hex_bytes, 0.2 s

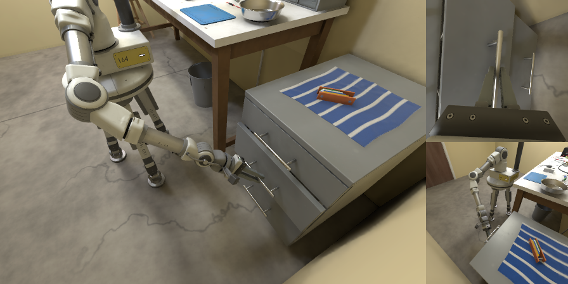R 160 631 374, 81 58 -1, -56 77 -31, 12. Camera 685, -1 75 66, 100 1 0

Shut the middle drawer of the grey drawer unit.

7D17AB85D800800800FFF
